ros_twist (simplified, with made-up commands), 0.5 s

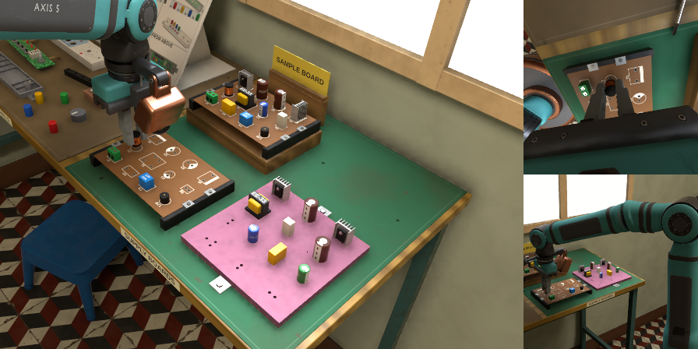R 579 246 40, 0 0 -100, 100 3 0, 17. Camera 219 -410 561, 56 53 -63, 73 -68 7

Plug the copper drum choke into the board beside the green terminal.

twist: {linear: {x: 0.000, y: 0.000, z: -0.018}, angular: {x: 0.00, y: 0.00, z: 0.00}}
gripper: {position: 0.000}
